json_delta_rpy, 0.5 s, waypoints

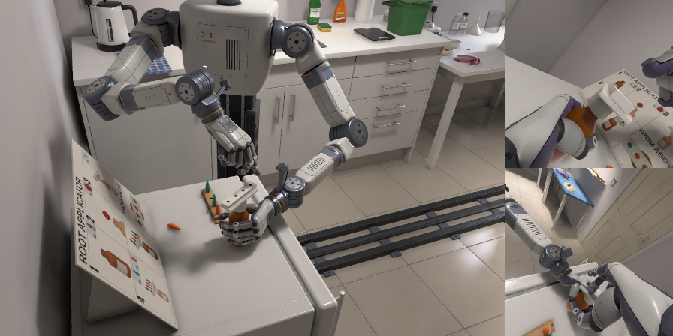R 507 130 1052, 0 0 -100, 33 94 0, 56, tips 15 13 124, 24 104 125, 6 64 125, -10 40 66, -21 39 59. L 578 115 921, 28 -95 -12, -96 -28 0, 11, tips 16 -28 123, 21 -57 124, 4 -51 123, -13 -53 122, -28 -68 109. Base. Camera 1333 311 1638, -81 -14 -57, -19 98 3

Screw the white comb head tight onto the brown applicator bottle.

{"right": {"position": {"x": -0.1, "y": 0.0, "z": 0.2}, "grip": 0.54, "thumb": {"thumb_x": 0.2, "thumb_y": 0.6, "thumb_z": 0.0}, "index": {"index_x": 0.6, "index_y": 0.5, "index_z": 0.3}, "middle": {"middle_x": 0.0, "middle_y": -9.7, "middle_z": 0.1}, "ring": {"ring_x": -0.1, "ring_y": -0.1, "ring_z": 0.0}, "little": {"little_x": -0.3, "little_y": 0.0, "little_z": -0.7}}, "left": {"position": {"x": -0.7, "y": 0.3, "z": -3.6}, "rotation": {"roll": -0.6, "pitch": -0.4, "yaw": 0.0}, "grip": 0.00, "thumb": {"thumb_x": 3.0, "thumb_y": -35.0, "thumb_z": -14.7}, "index": {"index_x": -0.6, "index_y": 16.9, "index_z": -6.7}, "middle": {"middle_x": 0.0, "middle_y": 7.1, "middle_z": -4.4}, "ring": {"ring_x": 1.0, "ring_y": 8.0, "ring_z": -4.0}, "little": {"little_x": 0.4, "little_y": 4.1, "little_z": -1.0}}, "base": {"forward": -0.1, "left": 0.1, "turn_left": 0.0}}
